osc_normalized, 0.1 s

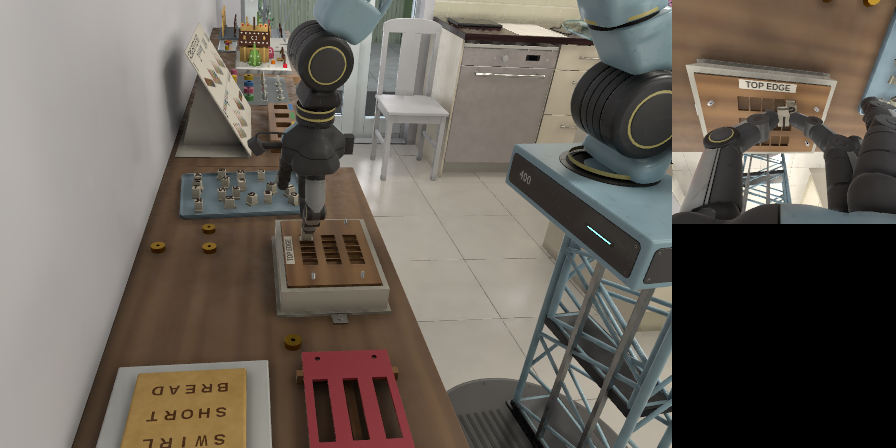R 560 -86 106, 0 -12 -99, -2 -99 12, 12, tips 0 -19 176, 30 106 170, 0 17 177, -30 106 170. Base. Camera 728 715 545, -23 -84 -48, -97 23 7

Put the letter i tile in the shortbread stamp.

[-0.001, 0.016, -0.010, 0.001, 0.006, -0.011, 1.00, 0.000, 0.000, 0.000, 0.000, 0.000, 0.000, 0.000, 0.000, 0.000, 0.000, 0.000, 0.000, 0.000, 0.000, 0.000]
